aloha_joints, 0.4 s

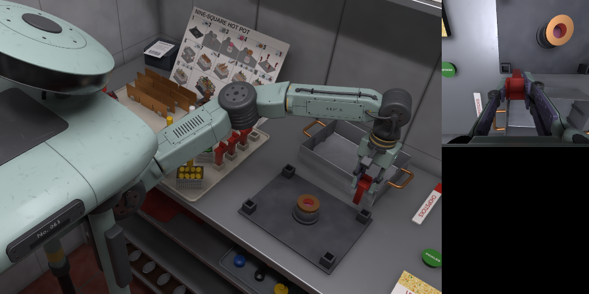R joints 11 108 89 58 -105 -101 -69, 704 -419 133, -1 1 -100, 2 100 1, 29. Torso joints 618. Base. Camera -165 -603 945, 59 45 -66, 64 -77 4
[0.193, 1.878, 1.547, 1.011, -1.828, -1.763, -1.209, 0.24, 0.618, 0.000, 0.000, 0.000]

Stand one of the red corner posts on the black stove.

[0.281, 1.867, 1.564, 0.923, -1.810, -1.752, -1.197, 0.17, 0.618, 0.000, 0.000, 0.000]
